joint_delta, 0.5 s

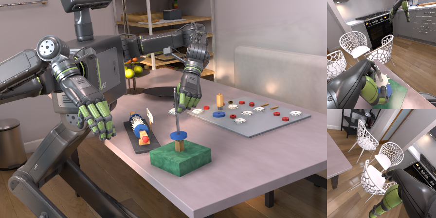R joints 94 112 -65 130 -96 84 -141, 299 -462 267, 0 0 -100, 94 -35 0, 96, tips 15 -12 123, 21 106 124, 4 106 125, -13 107 122, -28 104 102. L joints 97 24 -96 101 113 -44 13, 381 -87 188, -39 -18 -90, -43 90 0, 21, tips 17 -22 106, 17 -70 108, 6 -45 64, -10 -42 58, -22 -42 52. Torso joints 337. Base. Camera 816 -1284 604, -35 89 -30, 93 35 -8

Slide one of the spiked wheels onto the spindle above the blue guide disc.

R509500491501497501500500 L428492450489446562471484t500498499i500505499m500500500r500500500l500500500 T501 B500500500
